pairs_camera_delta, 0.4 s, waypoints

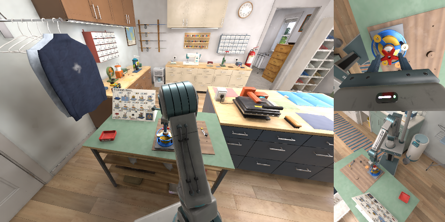R -5 117 784, -2 82 57, 21 -55 81, 51. Base. Camera 1541, 0 -82 -57

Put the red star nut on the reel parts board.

position x=+40 y=-11 z=-19 rotation rx=+0.0 ry=+3.8 rz=+2.5 grip=-10
